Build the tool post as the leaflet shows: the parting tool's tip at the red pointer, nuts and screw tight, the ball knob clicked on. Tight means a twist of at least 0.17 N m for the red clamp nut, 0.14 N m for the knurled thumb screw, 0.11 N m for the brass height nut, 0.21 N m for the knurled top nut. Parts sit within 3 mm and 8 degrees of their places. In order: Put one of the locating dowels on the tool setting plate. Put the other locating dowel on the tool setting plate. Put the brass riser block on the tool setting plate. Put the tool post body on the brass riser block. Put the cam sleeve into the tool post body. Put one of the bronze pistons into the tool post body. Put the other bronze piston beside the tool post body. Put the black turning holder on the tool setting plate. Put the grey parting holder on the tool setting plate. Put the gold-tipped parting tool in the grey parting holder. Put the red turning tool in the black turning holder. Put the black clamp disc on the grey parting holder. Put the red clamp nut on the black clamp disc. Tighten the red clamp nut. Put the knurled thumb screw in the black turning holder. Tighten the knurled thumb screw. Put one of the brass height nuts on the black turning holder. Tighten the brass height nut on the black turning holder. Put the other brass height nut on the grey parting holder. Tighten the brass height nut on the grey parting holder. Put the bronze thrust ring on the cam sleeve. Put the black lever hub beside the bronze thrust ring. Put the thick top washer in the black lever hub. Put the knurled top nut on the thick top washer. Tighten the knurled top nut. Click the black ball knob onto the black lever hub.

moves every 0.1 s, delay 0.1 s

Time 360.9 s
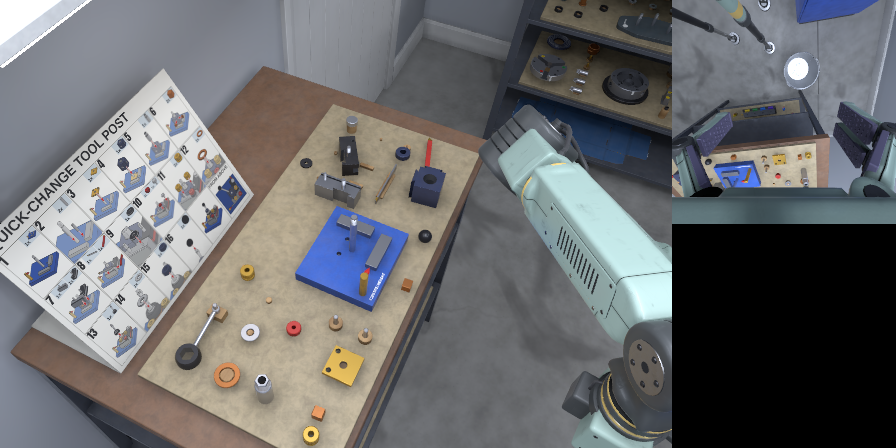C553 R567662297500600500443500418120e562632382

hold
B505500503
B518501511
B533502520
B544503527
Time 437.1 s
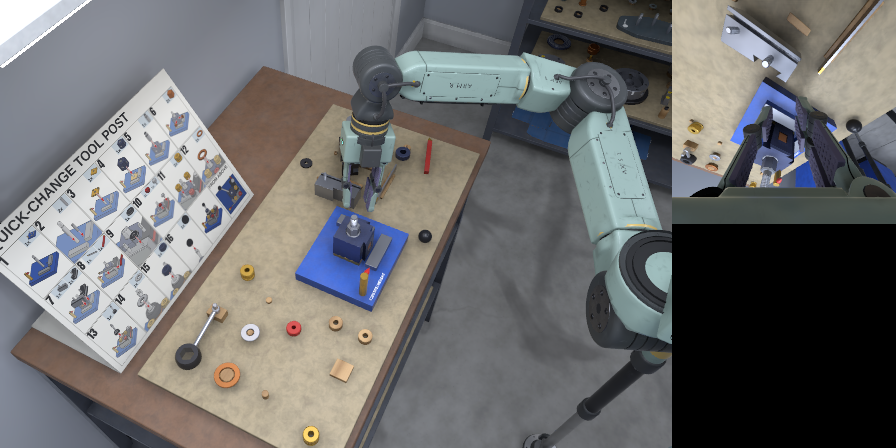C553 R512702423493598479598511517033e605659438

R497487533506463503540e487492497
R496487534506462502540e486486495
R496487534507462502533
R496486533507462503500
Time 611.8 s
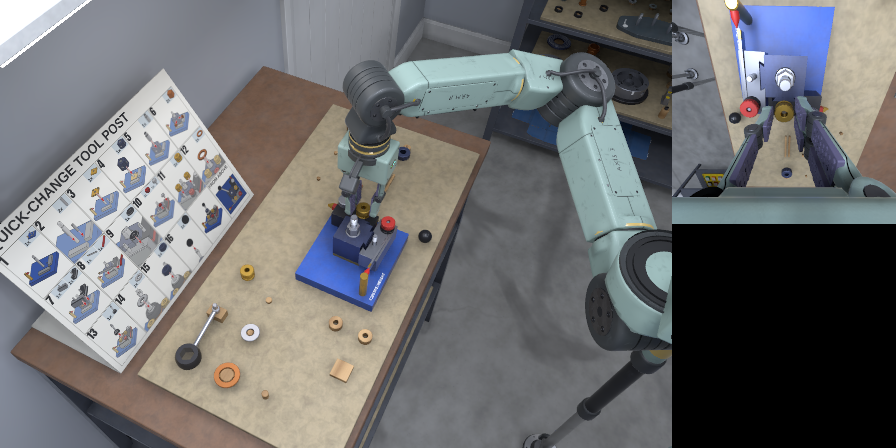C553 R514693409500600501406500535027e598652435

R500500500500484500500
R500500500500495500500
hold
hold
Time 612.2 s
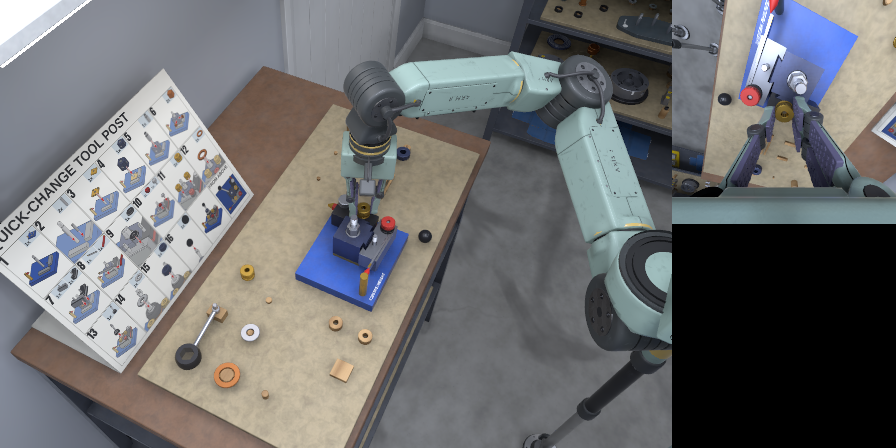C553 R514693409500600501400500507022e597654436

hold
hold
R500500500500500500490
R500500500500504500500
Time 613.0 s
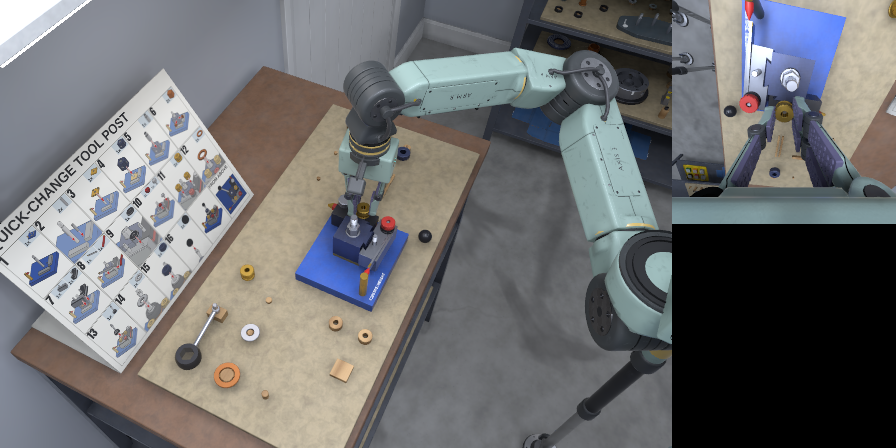C553 R514693409500600501408500539021e598650435

R500500500500553500500
R500500500500552500500e502490496
R500500500500553500500e499496498
R499500500500553500500e499500500
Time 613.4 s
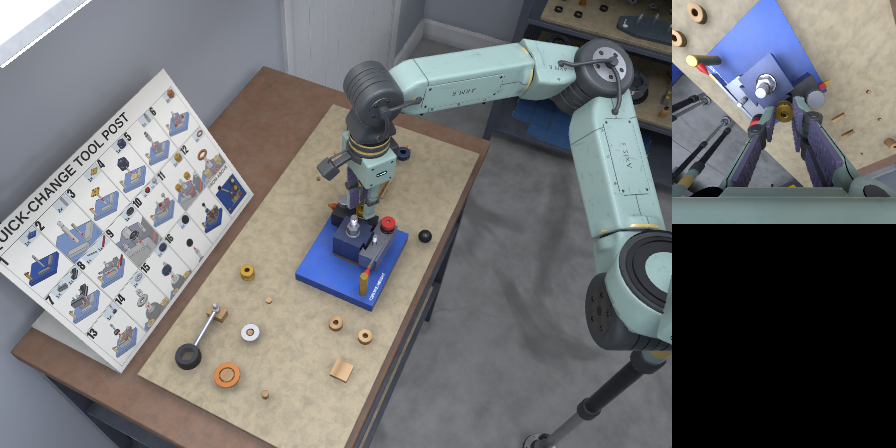C553 R514693409500600500463500593021e600643432

R500500500500553500500e499501500
R500500500500553500500e499503501
R500500501500551500500e500501501
R500500501500553500500e499502501
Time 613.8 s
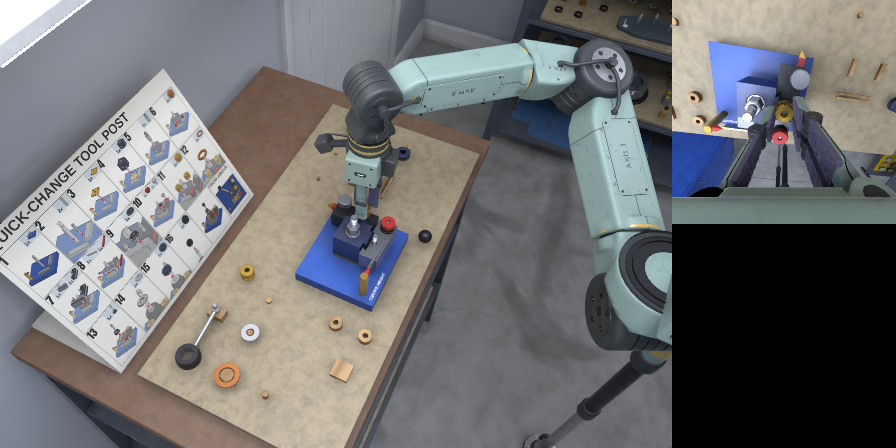C553 R514693409500600500540500592021e600643432

R500500501500553500500e500500500
R500500500500552500500e501496498
R500500500500551500500e501500500
R500500500500552500500e500498499
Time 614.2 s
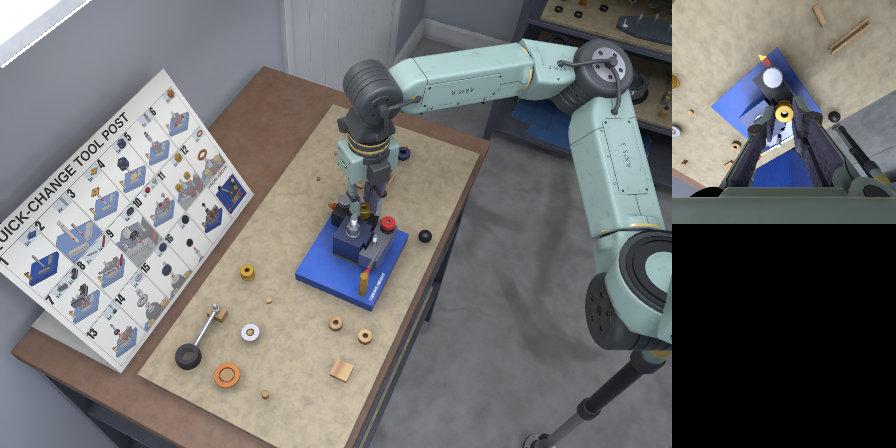C553 R514693409500600499594500535021e600643432

R500500500500553500500e498501500
R500500500500552500500
R500500501500541500500e502491496
R500500500500529500510e501498499
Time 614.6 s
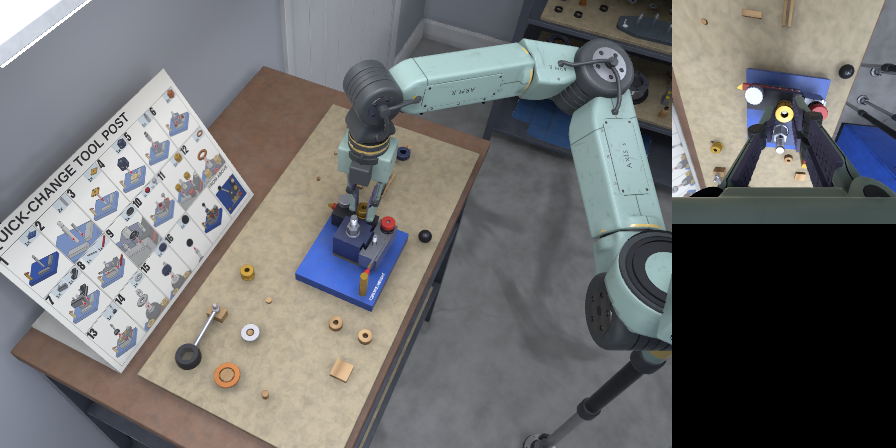C553 R513693409500600499591500459021e600642432

R500500500500516500506
hold
hold
hold
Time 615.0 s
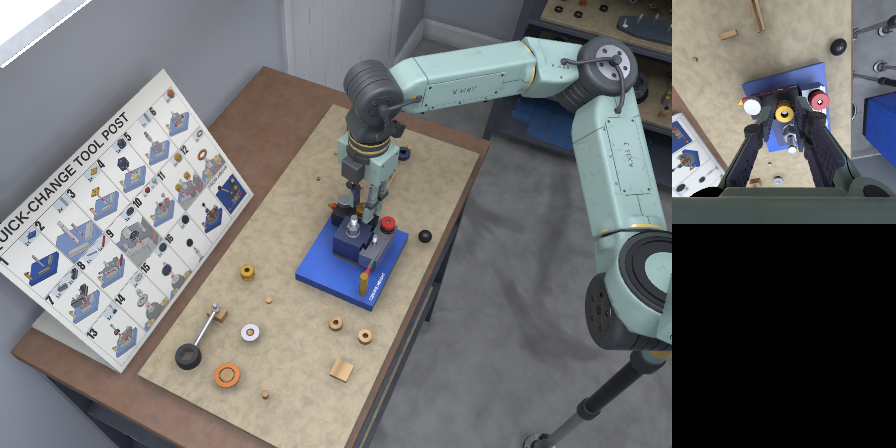C553 R513693409500600499576500435027e601641432

hold
R500500500500478500500
R500500500500456500500e494520508
R500500500500448500500
R500500500500447500500
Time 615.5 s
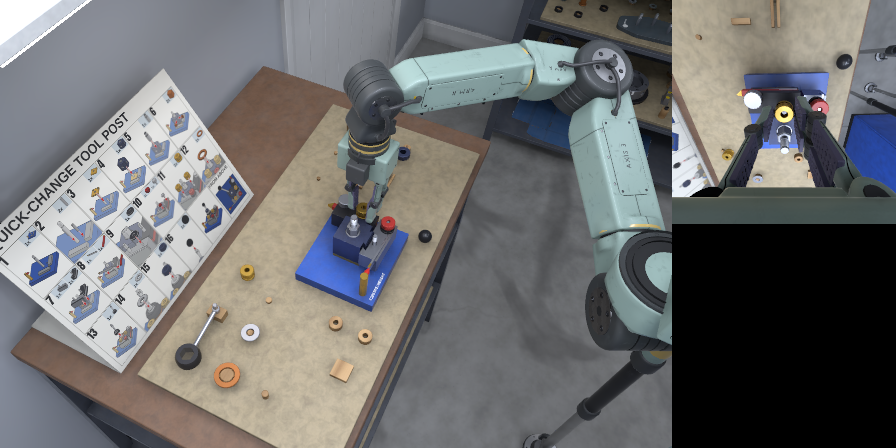C553 R514693409500600499593500462027e600645433

R500500500500447500500
R500500500500447500500e496508502
R500500499500448500500e499501500
R500500499500449500500e499501500
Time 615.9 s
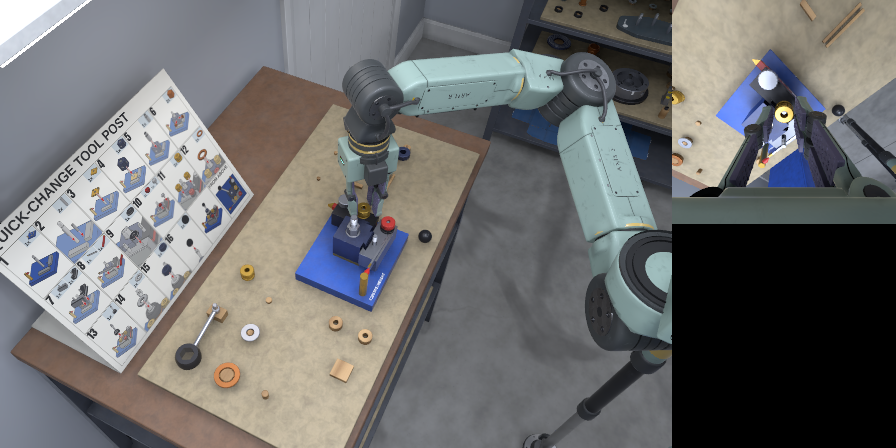C553 R514693409500600499591500541027e598652435

R500500500500448500500e500497499
R500500500500448500500
R500500500500448500500e501498500
R500501500500448500500
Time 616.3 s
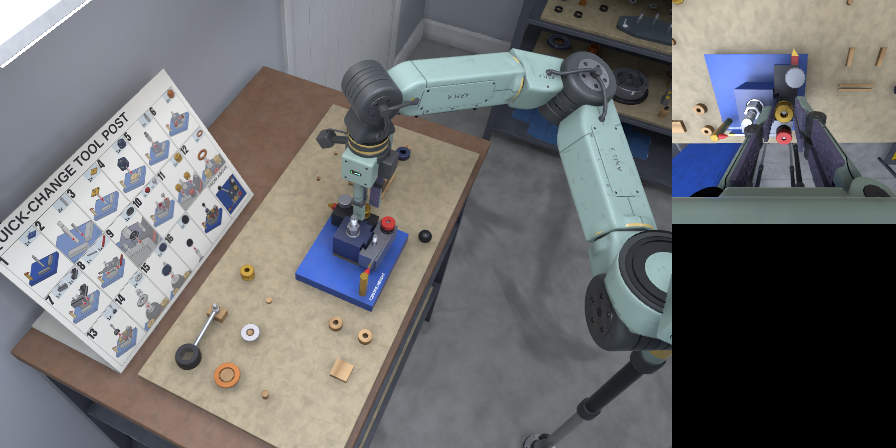C553 R514693409501600500536500593027e597652435

R501500500500447500500e502497499
R500500500500448500500e502497499
R500499501500448501500
R500500500500447500500e502501501
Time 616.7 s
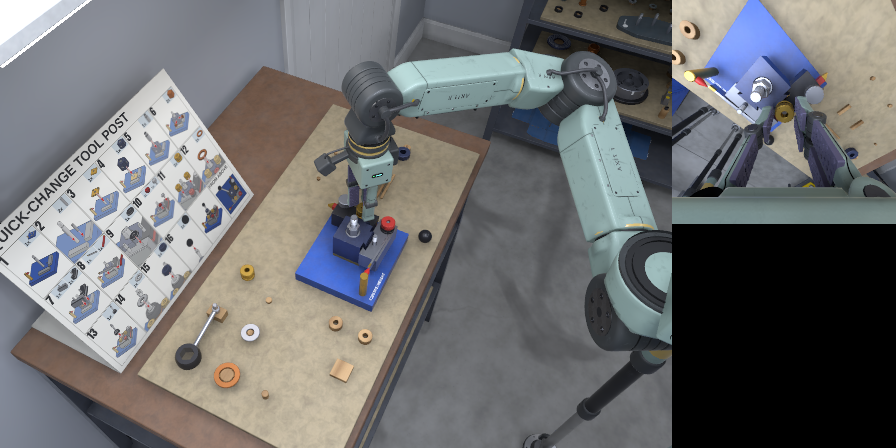C553 R514693409501600501459500591027e598651435

R500501500500447500500e501499500
R500499500500450500500e501499500
R500500500500460500500e502496499
R500500500500471500487
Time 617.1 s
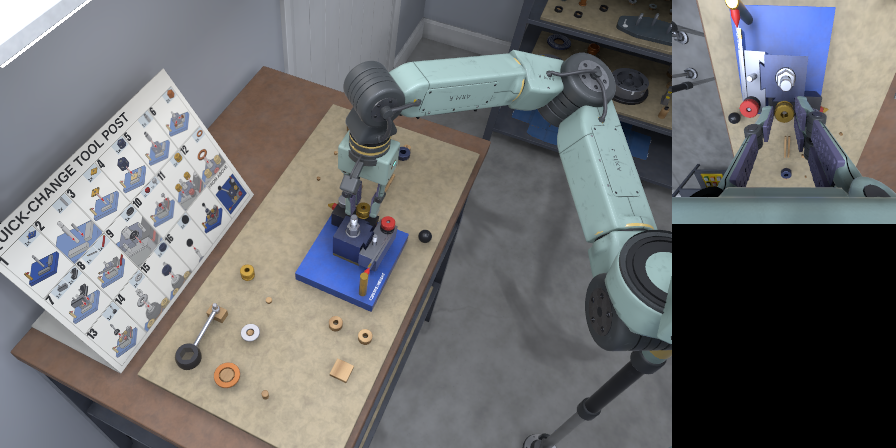C553 R514693409500600500406500534027e598652435

R500500500500484500500
hold
hold
hold
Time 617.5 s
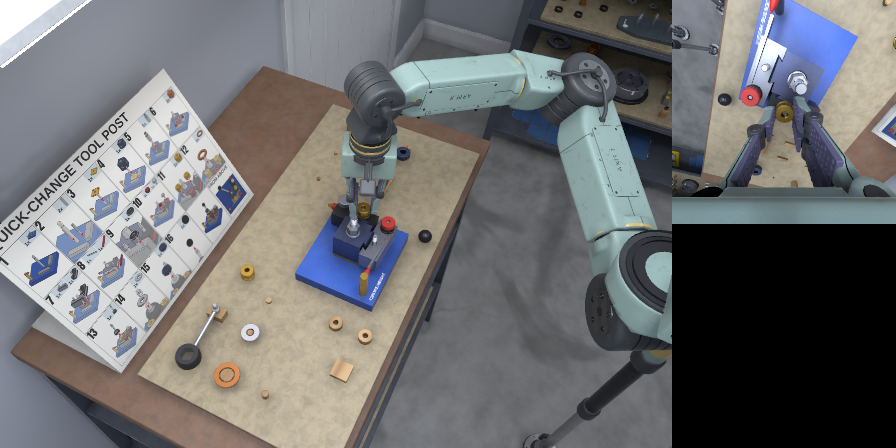C553 R514693409500600500400500507022e598652435

hold
R500500500500504500490
R500500500500522500500
R500500500500541500500
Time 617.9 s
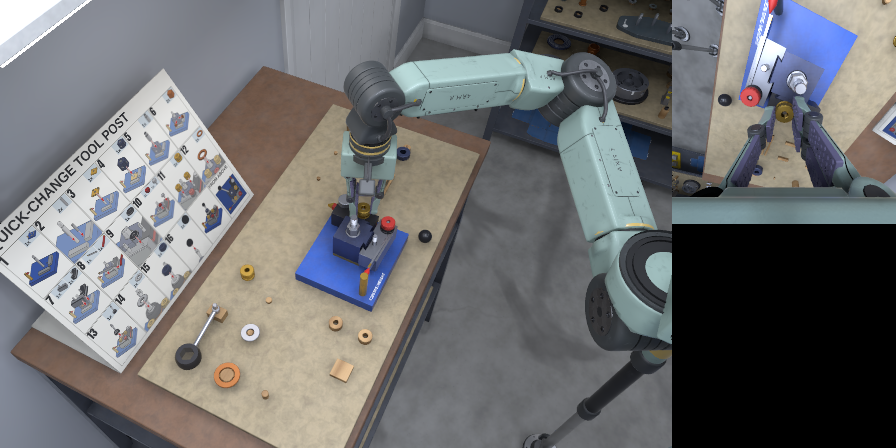C553 R514693409500600500401500510021e598652435

R500500500500551500500
R500500500500552500500e505478492
R500500500500551500500e503487495
R500500500500552500500e500496498
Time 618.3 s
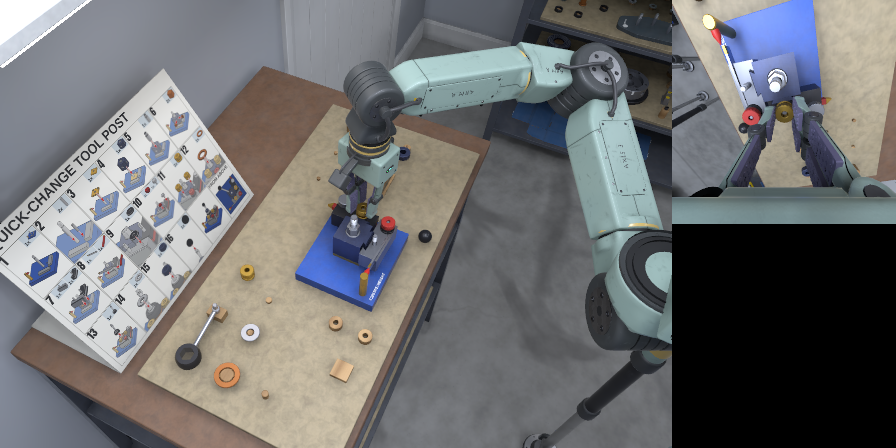C553 R514693409500600500430500572021e600644433

R500500500500552500500e501497499
R500500500500553500500e499500500
R500500500500552500500e499500500
R500500500500552500500e499502501
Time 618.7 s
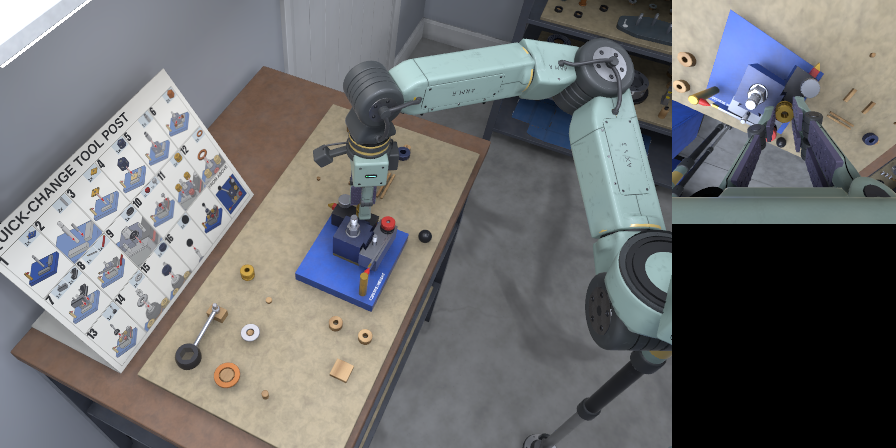C553 R514693409500600500503500600021e600643432

R500500500500552500500e500500500
R500500500500552500500e499501500
R500500500500552500500
R500500500500552500500e500500500
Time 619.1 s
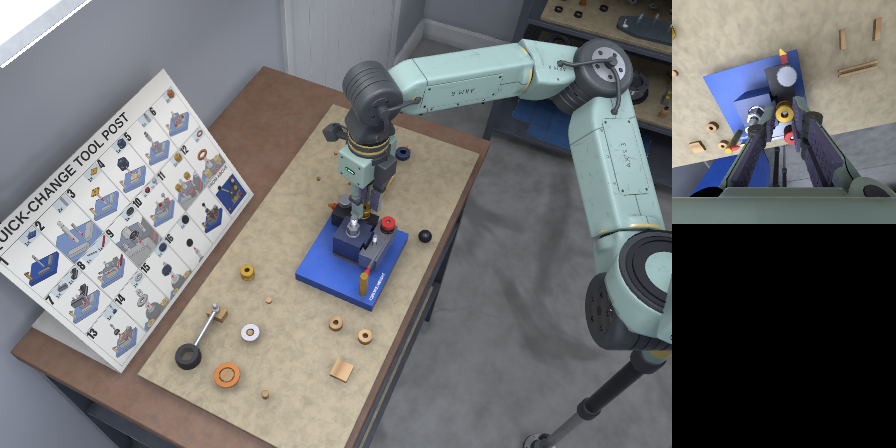C553 R513693409500600500573500568021e600643432

R500500500500553500500e501501501
R500500500499552500500e500504502
R500500500500552500500e501500500
R500500500500550500500e500503501
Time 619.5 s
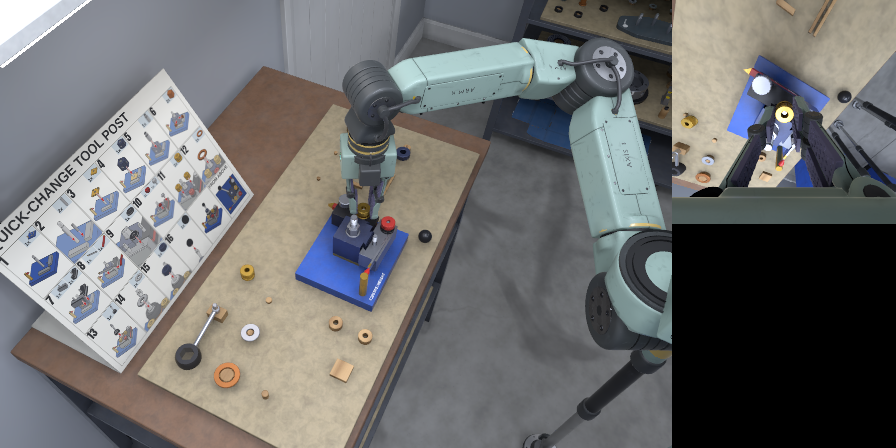C553 R513693409500600500600500496021e600643433

R500500500500541500500e500503501
R500500500500530500510
R500500500500517500506
hold
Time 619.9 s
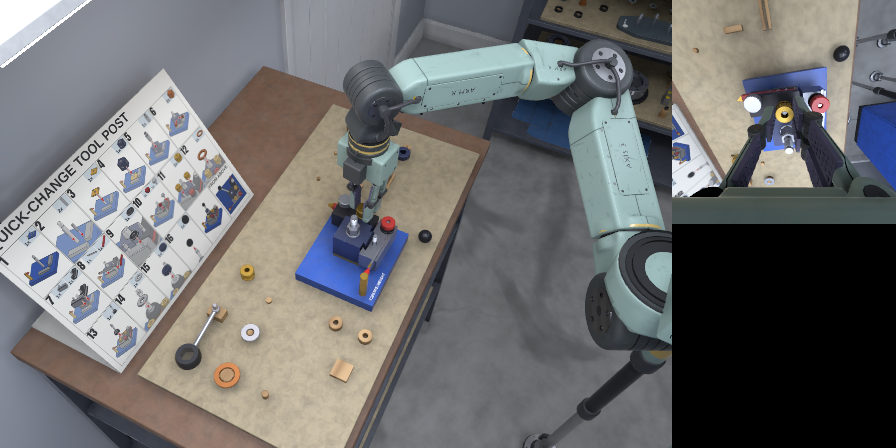C553 R513693409500600500579500439022e600643432

hold
hold
hold
R500500500500478500500
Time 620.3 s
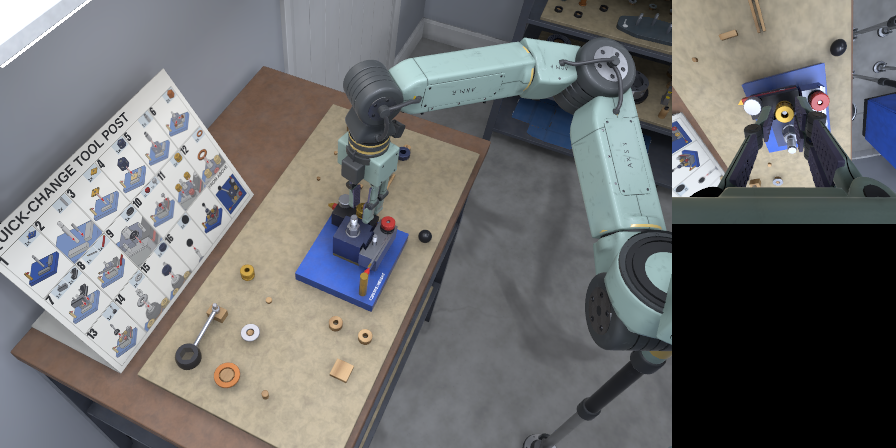C553 R513693409500600500576500435027e600642432

R500500500500456500500
R500500500500449500500
R500500500500448500500e493521507
R500500499500447500500
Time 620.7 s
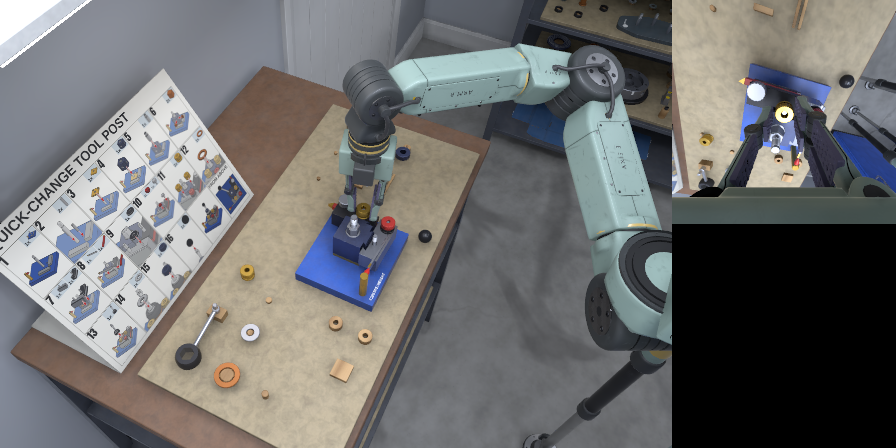C553 R513693409500600500600500491027e599647434

R500501499500447500500e498504501
R500501500500447500500
R500500500500447500500e500498499
R500500500500447500500e500497499
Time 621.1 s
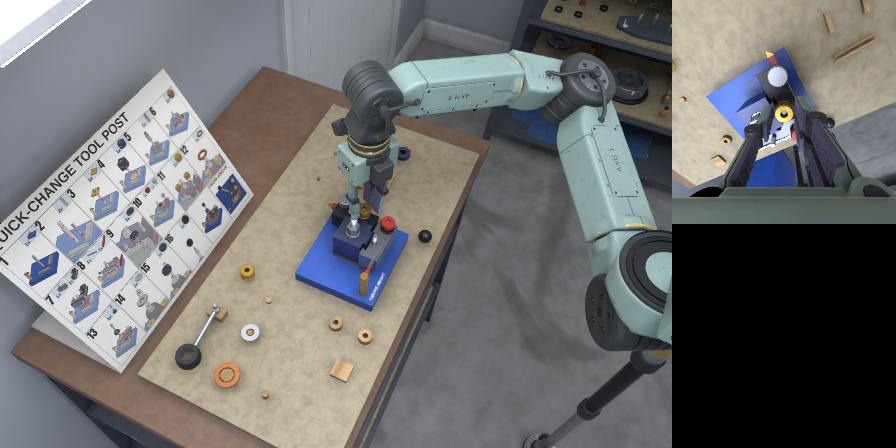C553 R514693409500600500576500565027e598652435

R501499500500448500500e500500500
R500500500500448500500e501498500
R500501500500447500500
R500500500500448500500e500501500
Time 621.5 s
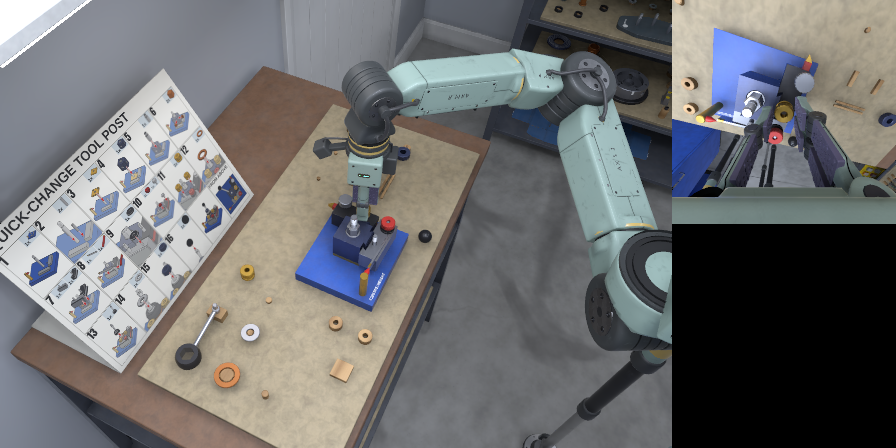C553 R514693409501600500507500600027e598651435

R500500500500447500500e502500500
R500499500500448500500e500500500
R500500500500448500500e501498500
R500500500500447500500
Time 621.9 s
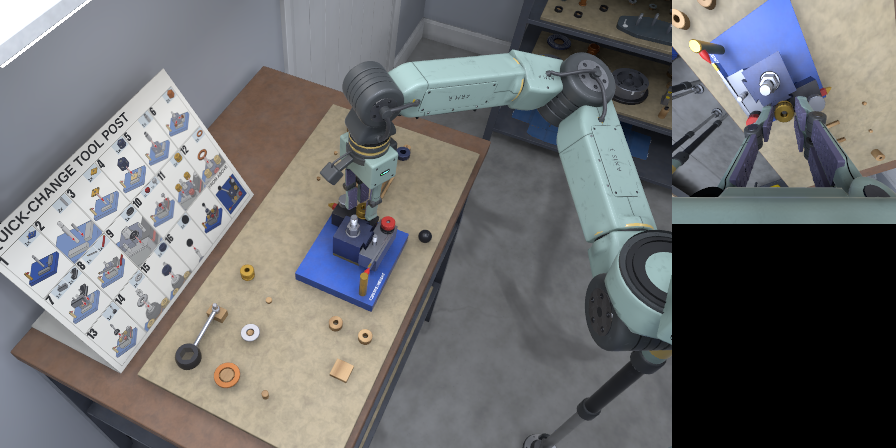C553 R514693409500600500434500575027e597652435

R500500500500449500500e502497499
R500500500500459500500e503494498
R501500501500471500487
R500500500500484500500
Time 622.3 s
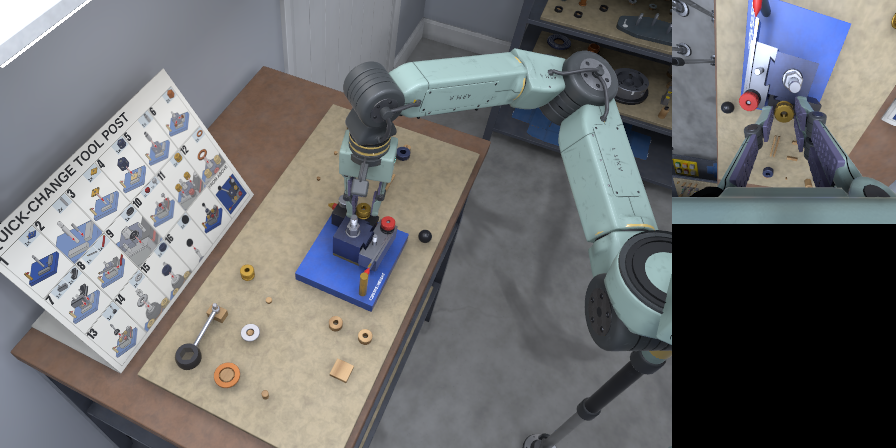C553 R514693409500600501401500517027e598651435

hold
R500500500500499500500
hold
hold
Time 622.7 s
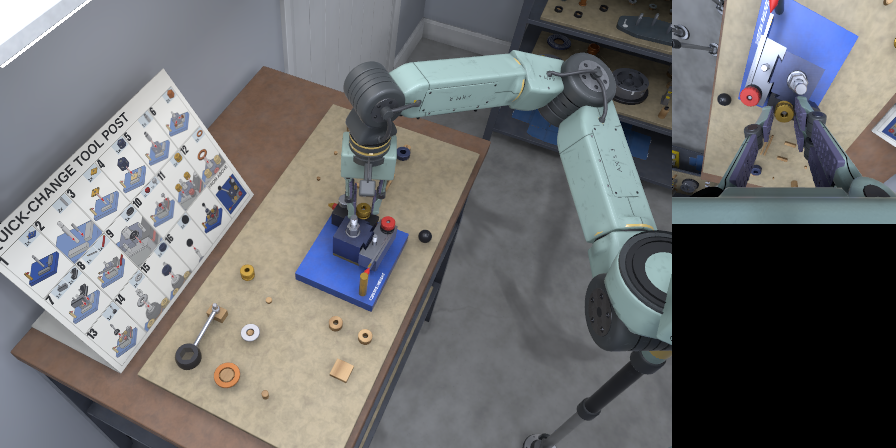C553 R514693409500600501400500507027e598652435

hold
hold
hold
hold
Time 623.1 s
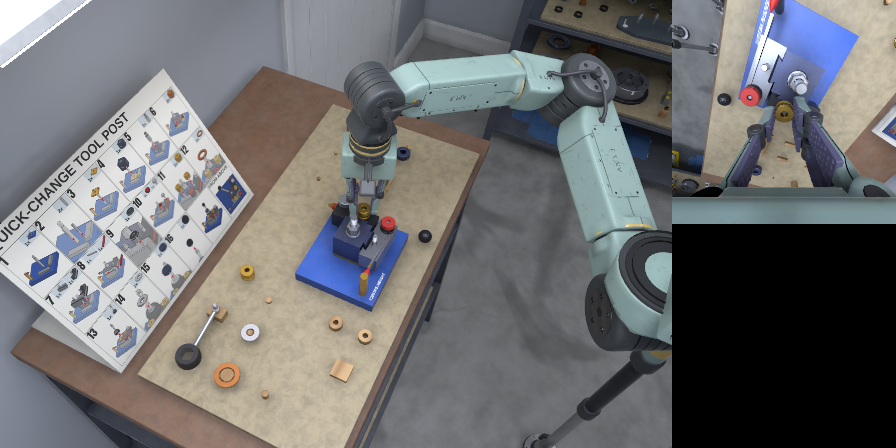C553 R514693409500600501400500507022e598652435

R500500500500504500490
R500500500500522500500
R500500500500542500500
R500500500500551500500
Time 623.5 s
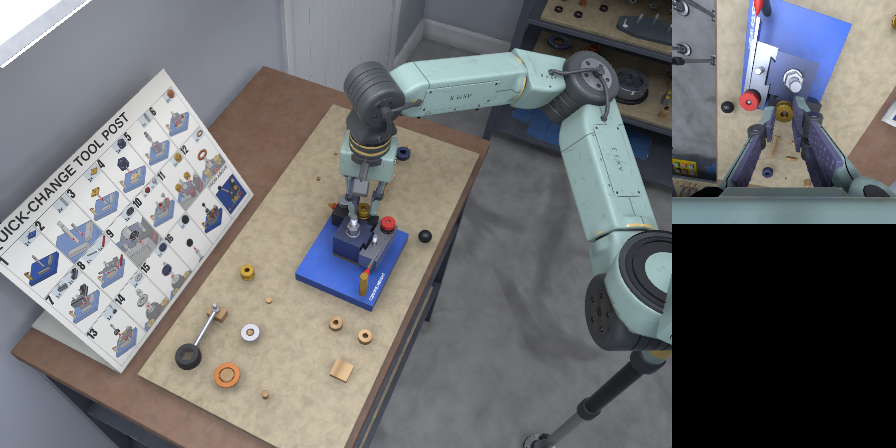C553 R514693409500600501404500530021e598651435

R500500500500553500500
R500500500500553500500
R500500500500553500500e500494498
R499500500500553500500e499500500
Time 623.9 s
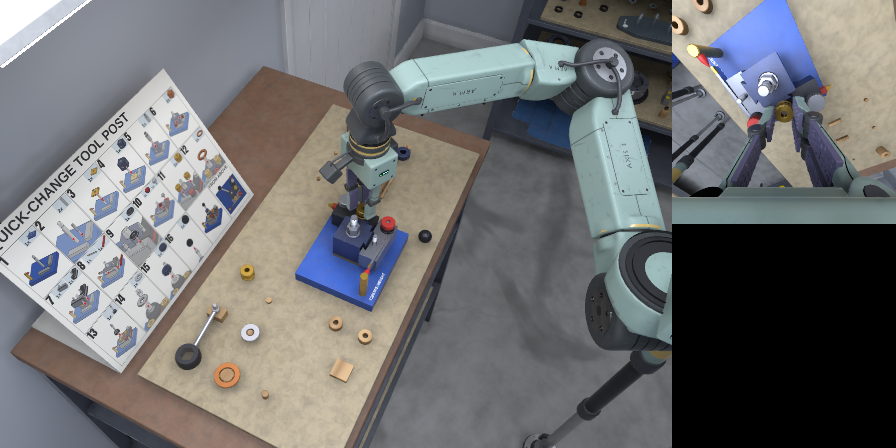C553 R514693409500600500463500593021e600643432

R499500500500552500500e498503501
R500500500500551500500
R500500500500553500500e500500500
R500500500500553500500e499501500
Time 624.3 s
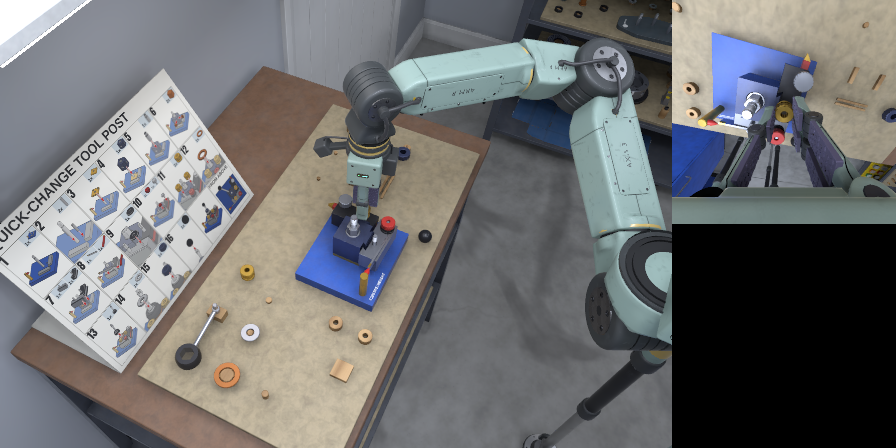C553 R514693409500600500531500595021e600643432

R500500500500553500500e498503501
R500500500500553500500e500500500
R500500500500551500500e499503501
R500500500500552500500e500499500
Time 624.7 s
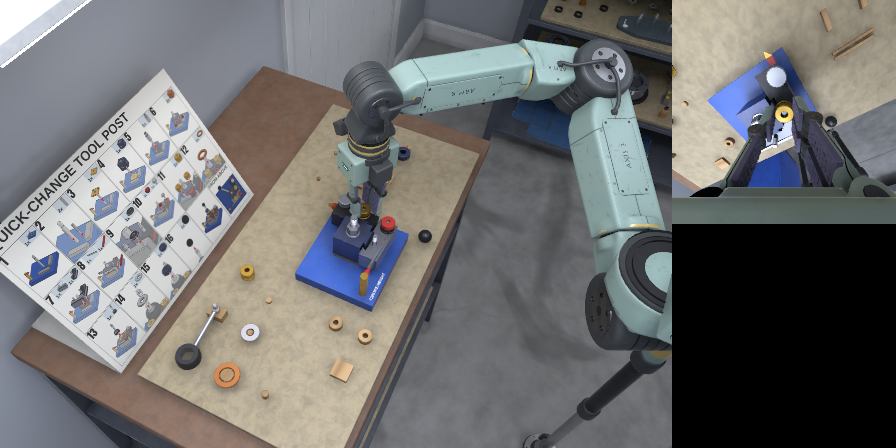C553 R514693409500600500589500545021e600643432

R500500500500553500500e500499500
R500500500500553500500e501499500
R500500500500551500500
R500500500500542500500e500500500
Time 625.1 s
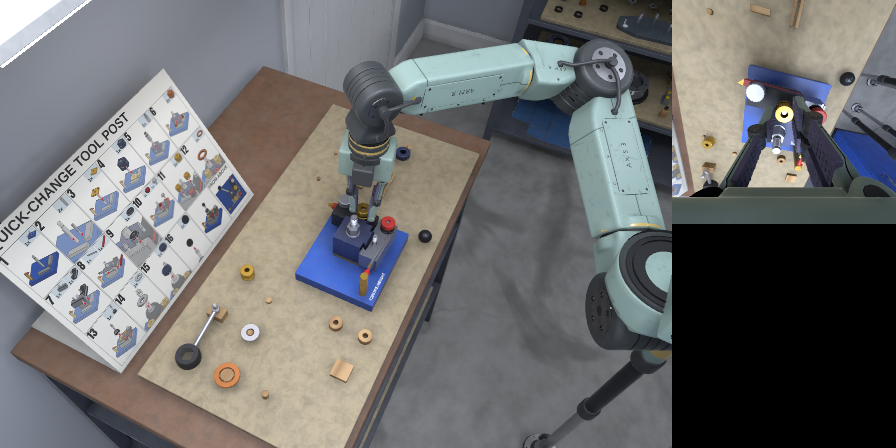C553 R513693409500600500595500468021e600643433

R500500500500530500510e499507503
R500500500500516500506
hold
hold
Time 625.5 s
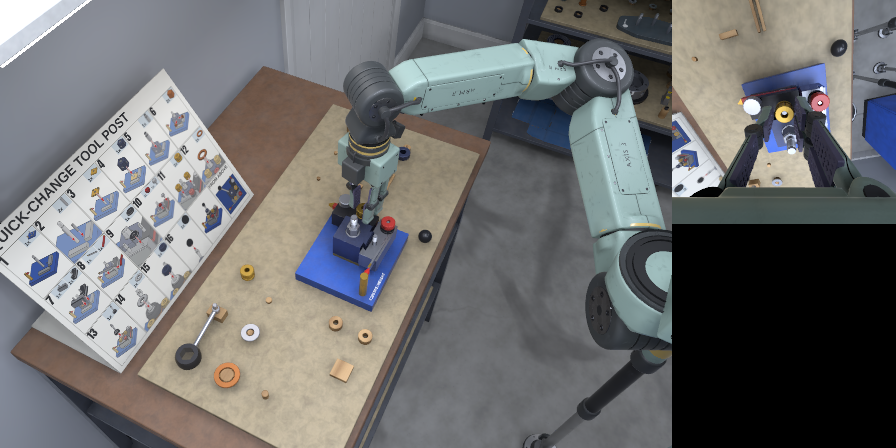C553 R514693409500600500576500435030e600643433

hold
hold
hold
hold
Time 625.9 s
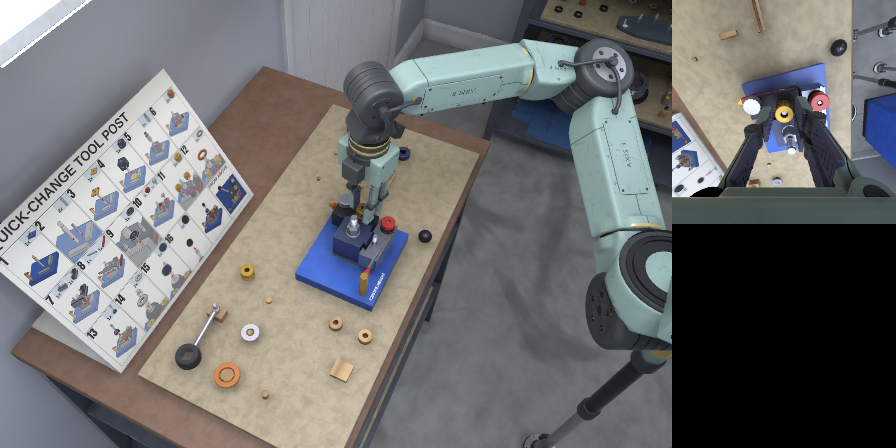C553 R514693409500600500576500435027e600643433

hold
R500500500500478500500
R500500500500456500500
R499500500499449500500
R500500500500448500500e493521506
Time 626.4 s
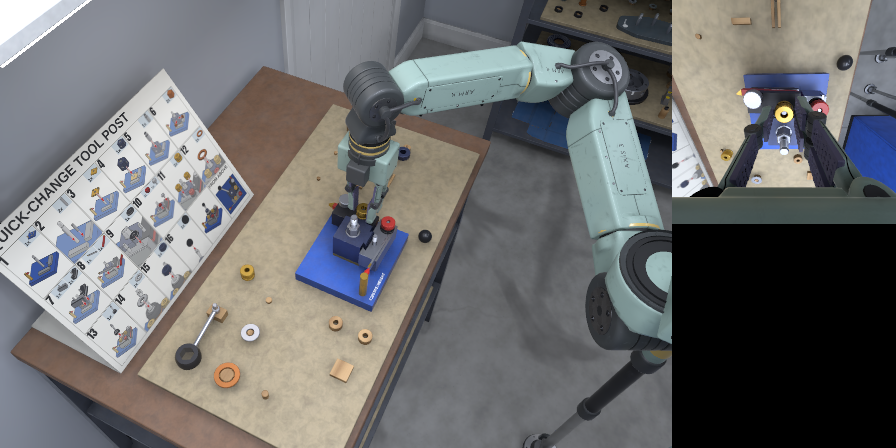C553 R514693409500600500593500463027e600646434

R500500500500448500500e495515504
R500500499500447500500e498502500
R500500500500448500500
R501500500500448500500e501497499
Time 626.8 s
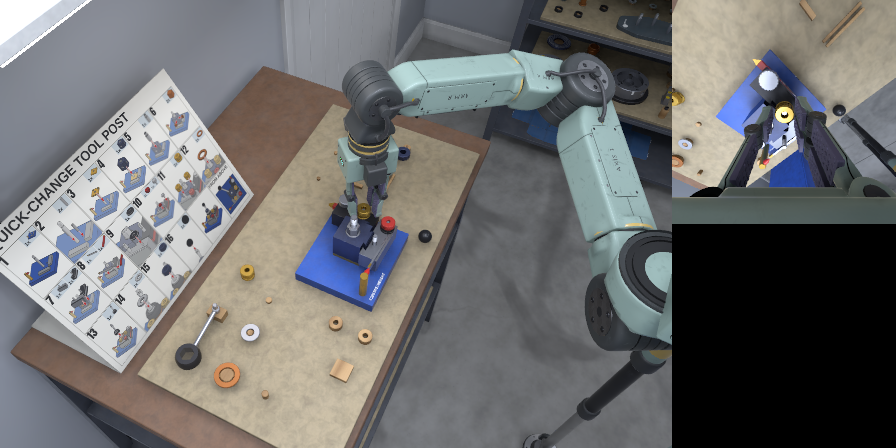C553 R513693409500600499592500540027e598652435

R500500500500447500500
R500499500501447500500e500496499
R500500500500448500500e500496499
R500500500500447500500
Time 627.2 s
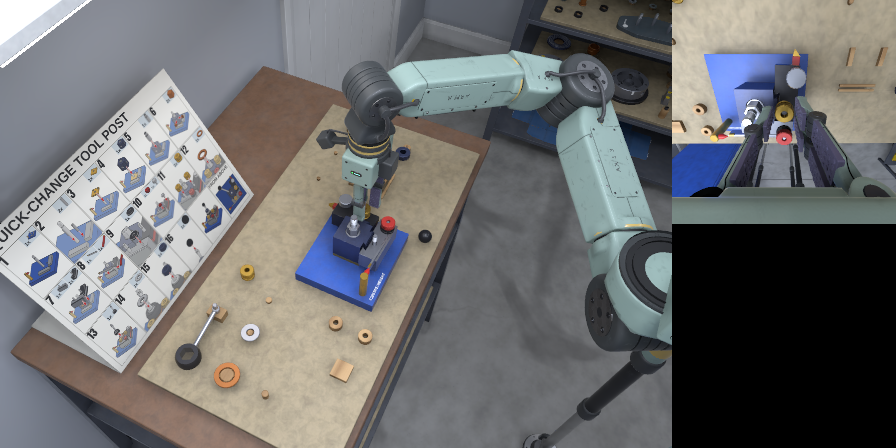C553 R513693409501600500536500593027e597652435

R500501500500447500500e501500500
R500501500500448500500
R501499500500449500500e501499500
R500500500499447500500e501499500
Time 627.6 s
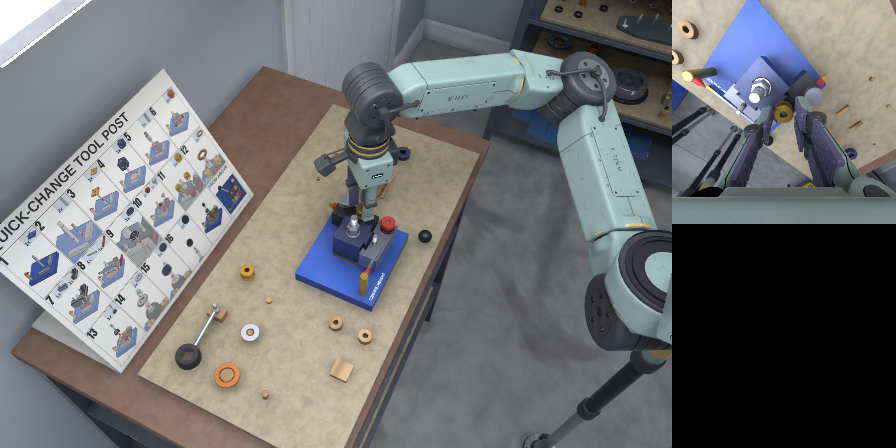C553 R514693409500600501459499591027e597652435

R500500500500448500500e500500500
R500500500500450500500e502497499
R500500500500458500500
R500500500500470500487
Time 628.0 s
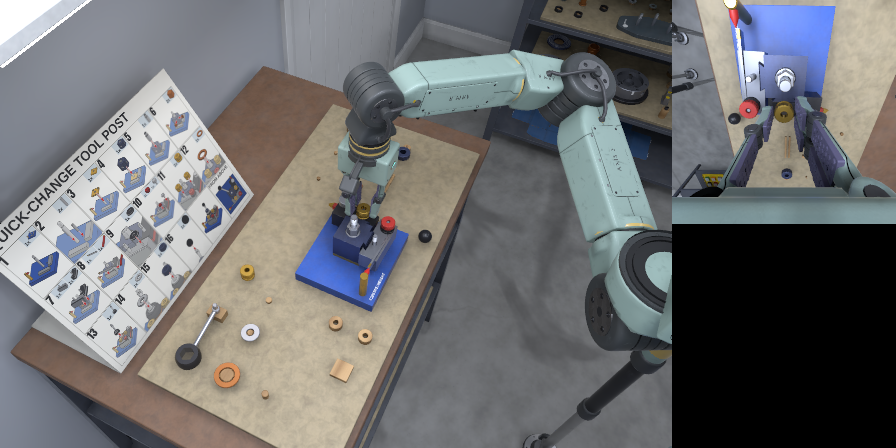C553 R514693409500600500406500535027e598651435

R500500500500483500500
hold
hold
R500500500
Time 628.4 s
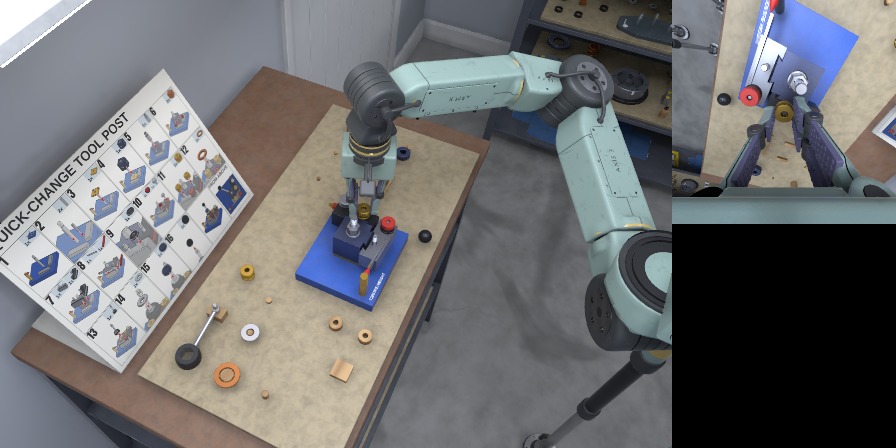C553 R514693409500600501400500507022e598653436

hold
R500500500500504500490
R500500500500522500500
R500500500500542500500
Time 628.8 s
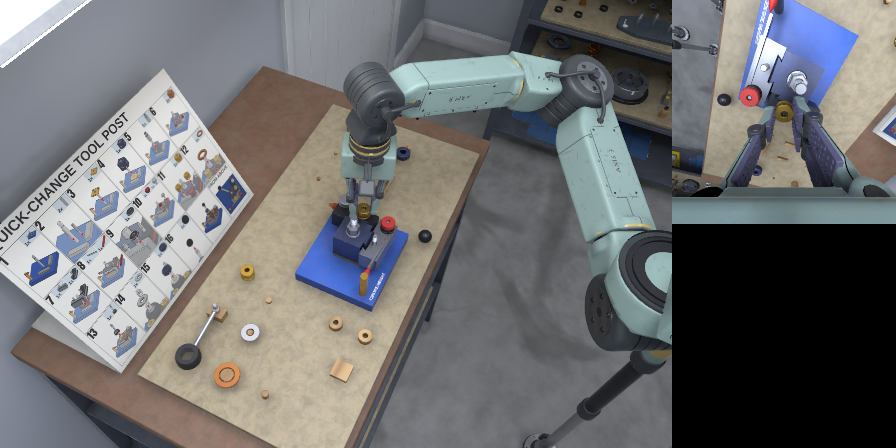C553 R514693409500600501400500509021e598653436

R500500500500551500500
R500500500500552500500
R500500500500552500500
R500500500500553500500e502491497
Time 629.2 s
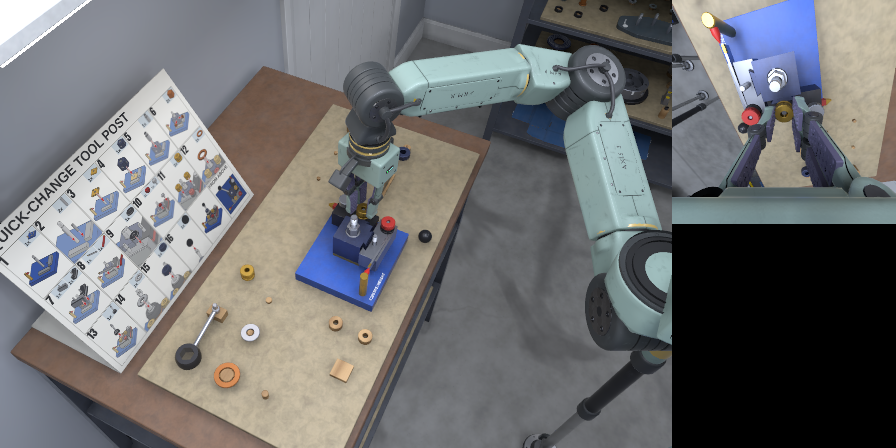C553 R514693409500600500430500571021e599646434

R500500500500552500500e500495498
R499500500500552500500e498502501
R499500500500553500500
R499500500500553500500e500498499
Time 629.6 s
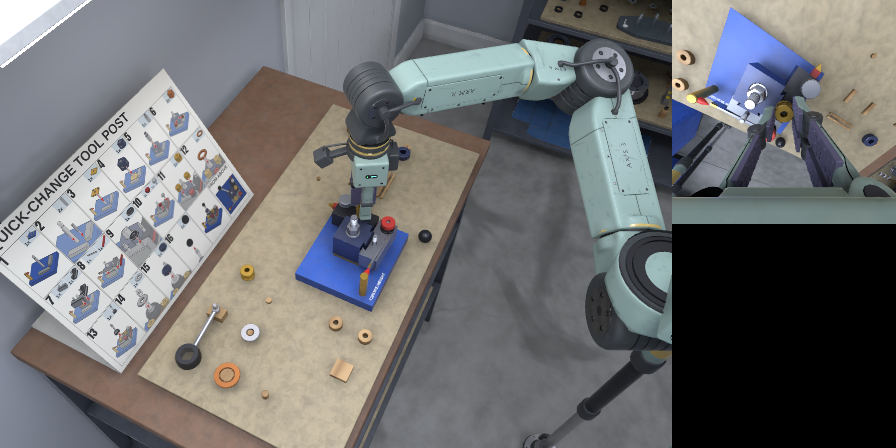C553 R514693409500600500501500600021e600644433

R500500500500553500500e500501500
R500500500500552500500e499503501
R500500500500553500500e500500500
R500500500500552500500e499502501
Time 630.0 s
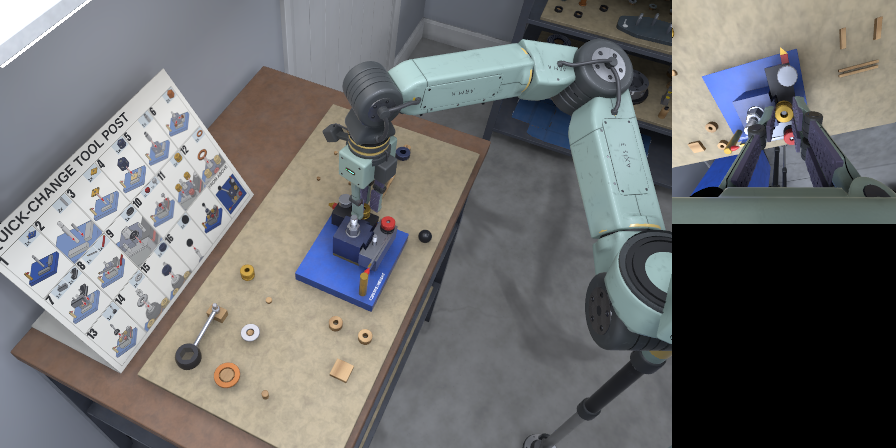C553 R514693409500600500573500568021e600644433

R500500500500553500500e501502501
R500500500500552500500e501497499
R500500500500553500500e501500500
R500500500500550500500
